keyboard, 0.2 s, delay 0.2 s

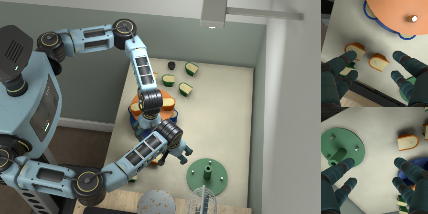R 5 1359 676, 9 99 15, -86 0 51, 60, tips 19 -38 131, 19 38 131, -19 39 131, -19 -39 131. L -101 1388 781, -12 99 -4, 93 13 33, 55, tips 19 36 130, 19 -35 131, -19 -36 131, -19 36 131. Base. Camera 1537, -3 84 54, 100 4 0

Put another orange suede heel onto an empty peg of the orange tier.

R> x1 L> a18 f19 s12 k1 q16 j1
